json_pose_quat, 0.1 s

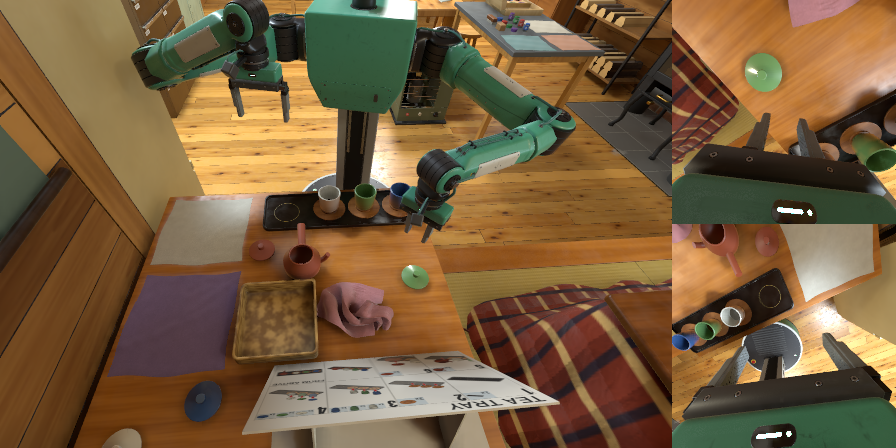R 461 -197 314, 0 0 -100, 0 -100 0, 110. L 608 236 113, -2 0 -100, -50 -87 1, 40. Base. Camera 1134 102 725, -64 -10 -76, -17 98 2
{"right": {"position": [0.461, -0.197, 0.314], "rotation": [0.000, 1.000, 0.000, -0.001], "gripper": 0.110}, "left": {"position": [0.608, 0.236, 0.113], "rotation": [0.001, 0.966, -0.259, -0.008], "gripper": 0.040}, "base": [0.000, 0.000, 0.000]}

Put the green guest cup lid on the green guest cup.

{"left": {"position": [0.631, 0.242, 0.098], "rotation": [-0.001, 0.966, -0.259, -0.006]}}
